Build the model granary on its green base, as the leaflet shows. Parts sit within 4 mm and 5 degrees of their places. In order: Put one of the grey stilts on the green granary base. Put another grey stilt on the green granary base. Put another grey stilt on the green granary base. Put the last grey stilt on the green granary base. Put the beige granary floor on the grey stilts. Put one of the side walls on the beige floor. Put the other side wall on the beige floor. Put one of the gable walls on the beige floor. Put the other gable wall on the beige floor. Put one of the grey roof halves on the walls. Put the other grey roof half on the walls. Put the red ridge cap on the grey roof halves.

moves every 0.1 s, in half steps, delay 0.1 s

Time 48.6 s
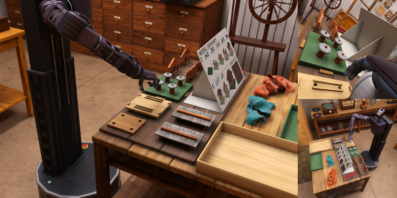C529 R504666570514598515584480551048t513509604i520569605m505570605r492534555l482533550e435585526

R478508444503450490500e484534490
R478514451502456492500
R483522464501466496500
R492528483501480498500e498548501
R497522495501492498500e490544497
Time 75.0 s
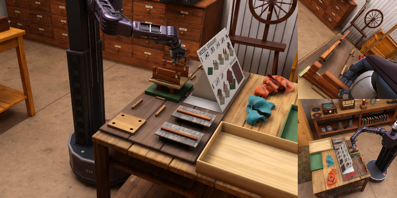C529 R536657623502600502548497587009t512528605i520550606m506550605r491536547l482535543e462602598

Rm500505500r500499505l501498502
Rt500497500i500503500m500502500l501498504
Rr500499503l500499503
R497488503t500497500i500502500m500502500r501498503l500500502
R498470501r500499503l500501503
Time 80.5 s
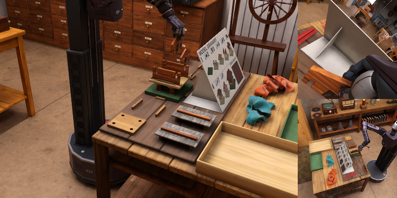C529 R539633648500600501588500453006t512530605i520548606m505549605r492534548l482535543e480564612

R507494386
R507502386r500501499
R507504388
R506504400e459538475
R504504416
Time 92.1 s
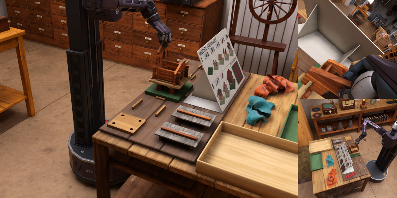C529 R520633620500600500588500453006t512530605i520547606m505549605r492535548l482535543e443577595

R499502498
hold
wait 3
R501500502
hold
hold
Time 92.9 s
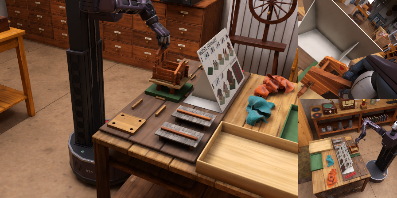C529 R519634618500600500588500453006t512530605i520547606m505549605r492535548l482535543e441578594

hold
R499506502501506498500
R499512502499510496500
R499524504499508498500
R499532504
R499532502
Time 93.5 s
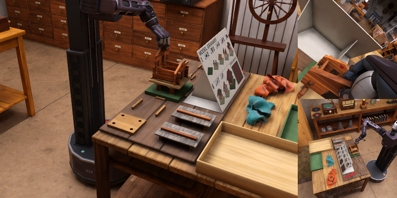C529 R519637618502600499586498449006t512530605i520547606m505549605r492535548l482535543e442579594

R499526502
R499514502
hold
hold
hold
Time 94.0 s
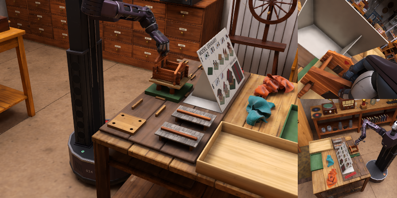C529 R519643618502600499586498448006t512530605i520547606m505549605r492535548l482535543e443581594

R499506502500502500500
R499514504
R501518504
R501518504t503510497r500501499
R499522502e501516498
R499526502e501524498
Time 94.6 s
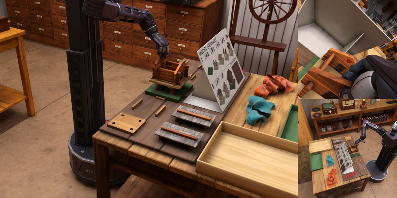C529 R519647618502600499585498448006t512530605i520547606m505549605r492535548l482535543e445582594

R499526502e501520498
R499522504
R499512504
hold
hold
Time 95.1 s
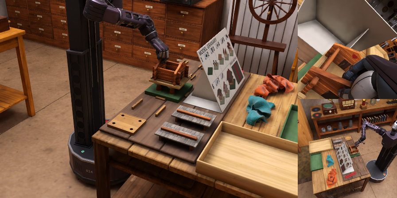C529 R519653618502600499585498448006t513530605i520547606m505549605r492536547l482535543e446587594

Rt501507498i499496499m500497499
Rt500503500i500499500m500499500
Rt500499500i500501500m500501500
Rt500497500i500503500m500503500
Rt500495500i500505500m500505500
Rt501494500i500507500m500506500r500500503l500499501
Rt500497500m500503500r500499503l500498505
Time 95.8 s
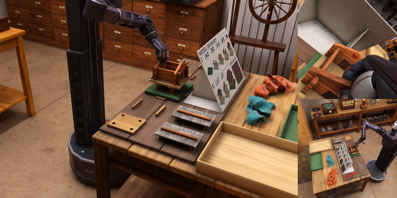C529 R519653618502600499585498448012t512526605i521551606m505552605r492536547l482535543e446587594

Ri499503500r500498506l500499504
Rr500500503
Rr500500503l501500501
R499498502t500496500i500503500m500504500r500500502l500500501
R499484502l500500501
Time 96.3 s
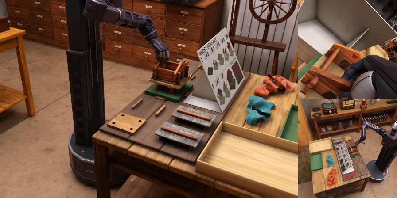C529 R519653618502600499585498448019t512523605i520556606m505555605r492535553l482533547e446587594

R499466502r500500502l500500501
R499452502l500500501
R499446504m500501500r500500501
R501452504l501500501
R501466502
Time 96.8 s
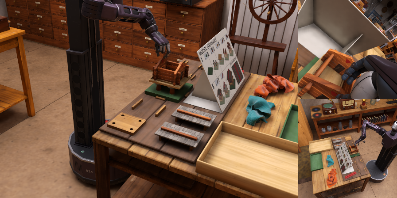C529 R519643618502600499585498448027t512520605i520559606m505559605r492534555l482533549e443584594

R499482502
hold
hold
hold
R501498502 B500498501
B499493503
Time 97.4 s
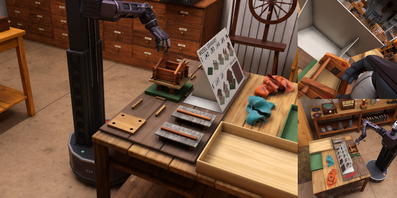C529 R519639618502600499585498448027t512519605i520559606m505559605r492534555l482533550e442583594

B497486507
B496478511
B495471515
B494464519
B493459522
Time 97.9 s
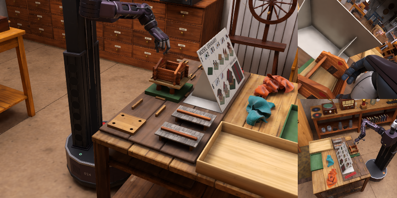C529 R518639613502600499587498450027t512519605i520559606m505559605r492534555l482533550e442583586

R499500502 B492454524
B491450526
B491446528
B491443529
B491441530
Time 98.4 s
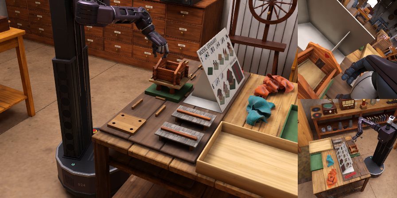C529 R515639598502600500591498459027t512519605i520559606m505559605r492534555l482533550e442583564

B491441531
B490441531
B490442530
B491444529
B492448527
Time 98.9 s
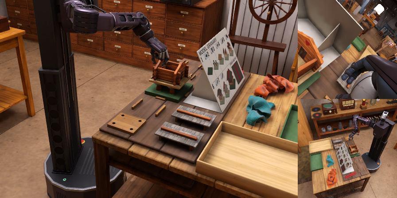C529 R514639579502600500595498470027t512519605i520559606m505559605r492534555l482533550e446583536

B492451525
B492456523
B493462520
B495469517
B496474514
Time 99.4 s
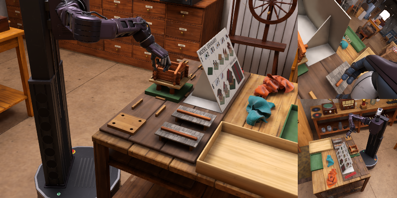C529 R515639563502600500598498479027t512519605i520559606m505559605r492534555l482533550e451583515

B497482510
B498489505
hold
hold
hold
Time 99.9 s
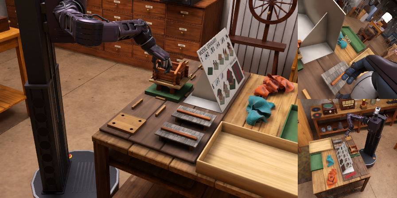C529 R516639558502600500598498482027t512519605i520559606m505559605r492534555l482533550e454583508

hold
hold
R502504492501508498500
R504508485501518498500
R509512473501530498500
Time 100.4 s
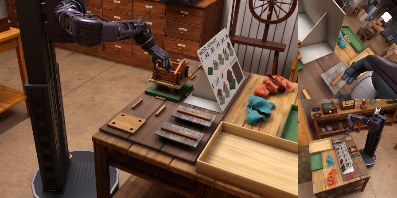C529 R516639558502600500598498479027t512519605i520559606m505559605r492534555l482533550e453583508

R512516464501540496500
R514520456503546495500
R515522450503552495500
R516524448501554496500
R516524448501554496500e522492512
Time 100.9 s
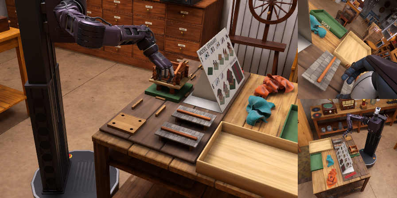C529 R520644547506600501583496444027t512519605i520559606m505559605r492534555l482533550e455585509

R515524450503554495500e526476517
R515522450502554494500e530478520
R516522448502554494500e528482520
R516522448503554495500e528490520
R516522448503554495500e528496520
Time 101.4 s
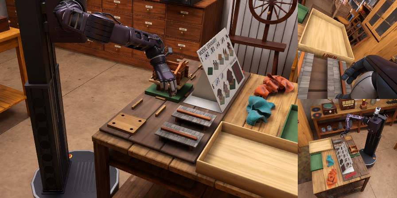C529 R525651532511599500544495410027t512519605i520559606m505559605r492534555l482533550e462581513

R513524450501554496500e528502520
R515522450501552496500e531508523
R515522450502552494500
R515522450502554494500
R515524450503554497500
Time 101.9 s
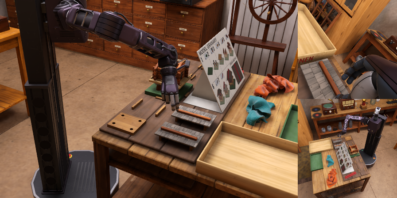C529 R530658517514599496494497400027t512519605i520559606m505559605r492534555l482533550e470583519

R514528456503546497500
R512532464501538496500
R506532477499526496500
R501530490501512498500
R499518498
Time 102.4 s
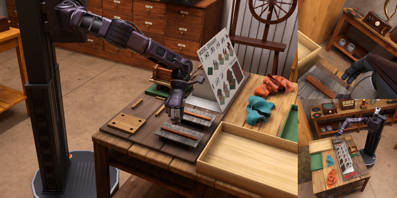C529 R534666506515599493455500411027t512519605i520559606m505559605r492534555l482533550e478591526

hold
R498498501499500498500
hold
hold
hold
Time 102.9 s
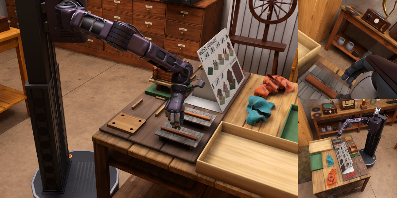C529 R534669505516598492453500412027t512519605i520559606m505559605r492534555l482533550e478593527

hold
R499496504
hold
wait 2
R497510503
R497524505499502502500e511514513
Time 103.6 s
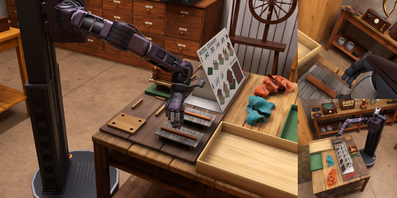C529 R534669505516598492454500411027t512519605i520559606m505559605r492534555l482533550e478593527

R497534503e514518518
R498538501
R499532502
R498524501t500507500i500493500m500495500
hold
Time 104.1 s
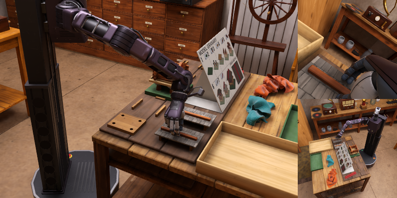C529 R534678506515599492453500412027t512520605i520558606m505559605r492534555l482533550e481598531

R498502501i500492499m500495500
Rt500506499i500492499m500495500
Rt500501499m500495500
Ri500495500m500495500
Ri499500500m500495501
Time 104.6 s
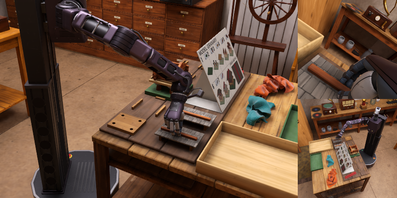C529 R533679505515599492453500412012t512525605i520548606m506552605r492534555l482533550e481600531

Rm500496500
Rt501500500m500495500
Rm500495500
Rt501504499i500497499m500499499
Rt501509498i500495499m499498499r500500499l500500499
Rt501514496i499493498m499496498r500500497l500500498
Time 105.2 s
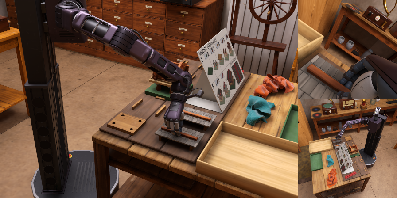C529 R533679505515599492453500412011t513524604i520548605m506548605r492534555l482533550e481599531

R499500504
R499498504m500495498l500500498
R499484504r500500498l500500498
R499464504500498500500r500500498
R498442506500488500500t501508498i499495498m499497499r500500498l501501498
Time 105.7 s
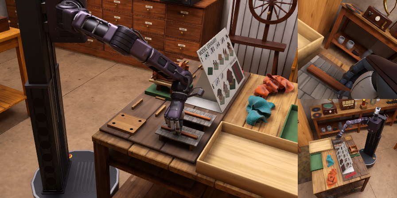C529 R534677506515599492453500412009t512526604i520547606m506548605r492534552l482533546e481599531

R497432510499478502500m499496499r500500498
R496438515499462504500t501510497i499494498m499496498r500500498l500501498
R497452520498450506500t501512497m500495498r500500498e467456468
R496460522498444508500r500501498l500500498e468464471
R498466524498444508500l500501499e468472473
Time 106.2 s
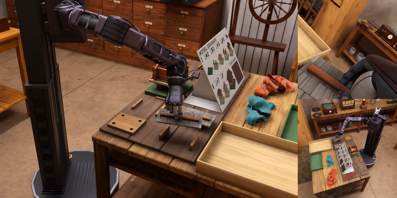C529 R533662509513599496484498401009t512526604i520547606m505547605r492534549l482534544e474587522

R498470524498444508500i499493497e464480472
R498472524498444506500r499501499e462486471
R495472526500444506500e457496468
R495470528500444506500e458500470
R494470530498444506500e458506472
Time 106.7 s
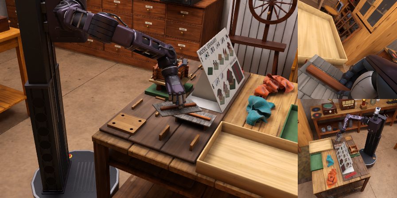C529 R533654516507600500537497407009t512526604i520546605m506548605r491536547l482535543e464582515

R493470533497444505500e459510475
R492470537498444506500e462514478
R489470543498444506500
R485472550499444504500
R483472556499444504500
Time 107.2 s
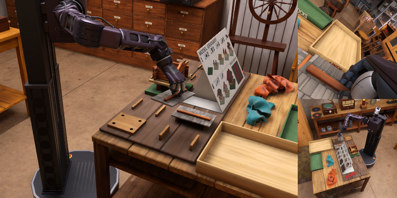C529 R530646526502600500580498440009t512526604i520546605m506548605r491536547l482535543e454584508

R476472566499442504500
R471474577499444502500
R466476590501444502500
R464476598501444502500e499488502
R470478606499442504500
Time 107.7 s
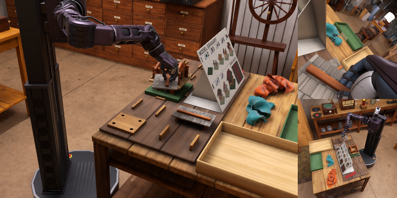C529 R523639546500600500599500489009t512526604i520546605m506548605r491536547l482535543e448584506

R479480610498444506500
R491484613497446512500
R504486617496446515500
R520490619495446519500e593456572
R530494620492448521500e600458593
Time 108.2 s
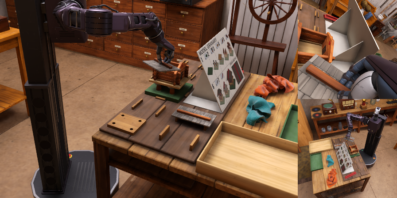C529 R520635576491599495591510541009t512526604i520546605m506548605r491536547l482535543e461576513

R540496622488452522500
R544496623488452524500
R546498624488452524500
R542502621488454524500
R536514605491464518500
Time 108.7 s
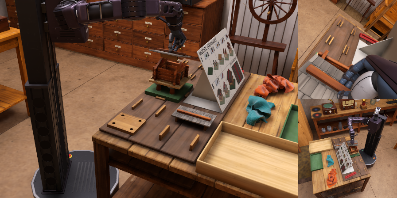C529 R531634609476594476558534574009t512526604i520546605m506548605r491536547l482535543e488571545

R531528587495474511500
R522530556499488504500e519530577
R513526530
R505514512t502512496i499494498
hold
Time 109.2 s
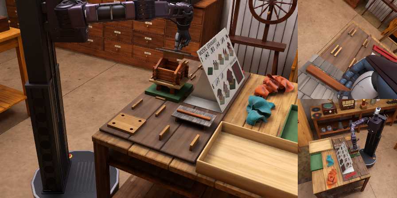C529 R537641626472591469542541581009t512526604i520546605m506548605r491536547l482535543e496580572

hold
hold
hold
R501508504496500493500
R500518508495502486500
R498520508497500489500
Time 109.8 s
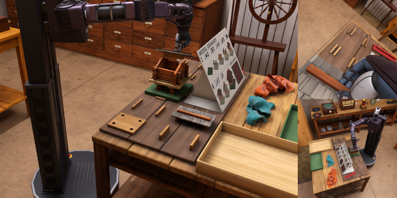C529 R538642626475591468544541580009t512526604i520547605m506548605r491536547l482535543e496581572

R497516503499500496500
R495510505
R493504504
R493502504
R495502503
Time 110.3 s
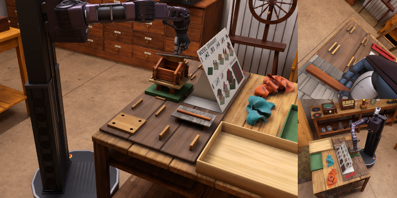C529 R538646627479592467546539580009t512526604i520547605m506548605r491536547l482535543e497581572

R495506503
R498510501501502502500
R500514500502504507500
R503514497504504509500
R503512497504504507500t503512497i498494498m499494497
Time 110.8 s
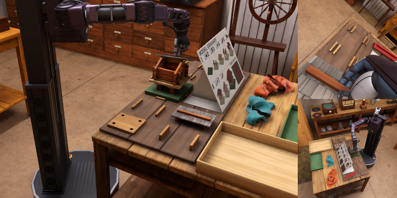C529 R537648627477592468546539580009t512526604i520547605m506548605r491536547l482535543e497584572

R502510499502504507500
R500506500
hold
Rt502509497i499495498m500496498
hold
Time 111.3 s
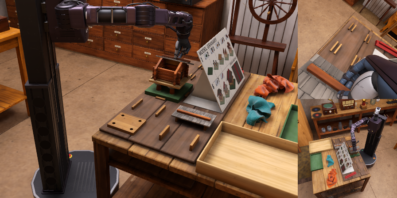C529 R538651626471591471546540579009t513526604i520547605m505547605r491536547l482535543e497587573

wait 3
R498500499
hold
hold
Rt501507499i499497499m500498499
Rt500502500i500499500m500499500
Rt500499500i500501500m500501500
Rt500497500i500503500m500503500
Rt500495500i500505500m500505500
Rt500494500i500510500m500510500r500500501l500498502
Rt500498500i500508500m500511501r500498505l500499502
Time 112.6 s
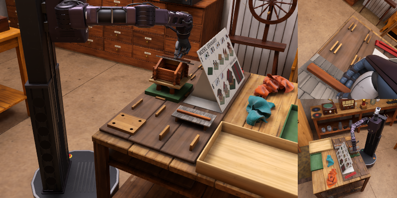C529 R538651626471591470546540579017t512521605i520551606m505550604r491536547l482535543e497587573

Rt500501500i500505500m500510501r500500504l500499503
R499498504t501500500i500503500m499509501r500499503l500499502
R502482507t500499500r500500502l501498503
R503462505t500499500l501499503
R491440485503498497500m500497500r500500502l501499502e495458472
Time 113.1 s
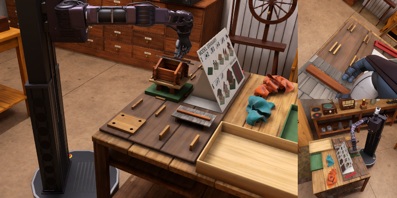C529 R539648627471591471546540579029t513520605i520559606m505564605r491534552l482533547e497586573

R478432457503498495500m501495500
R463454422505498491500r500500502l500500501
R452482398505498489500
R447496387507498487500e448484368
R446502384507496487500l500500501e435492371
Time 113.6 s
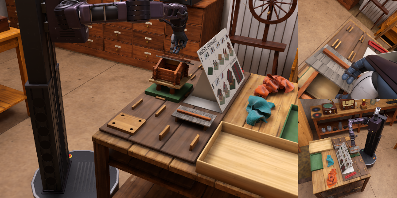C529 R531637608479594474548533582027t513519605i520559606m506559605r491534555l482532549e492576552

R447504387506496487500e426506381
R454506386506496487500e417516391
R465512383507496487500e409526399
R482520381508496486500e414532419
R507532386506498485500
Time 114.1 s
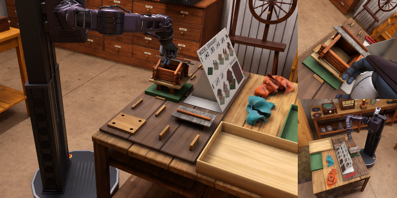C529 R520640576493598481548520585027t513519605i520559606m506559605r491534555l482532550e470578520

R532542395506498485500
R555550411506496485500
R574554423506496485500
R587556436506496487500
R591558447506498487500
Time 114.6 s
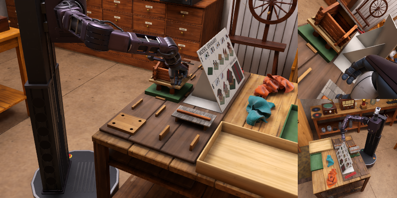C529 R534652550507599488548507588027t513519605i520559606m506559605r491534555l482532550e461588512

R581558459504498486500
R566554468503498490500
R540546484502498494500
R515536498
R503520503
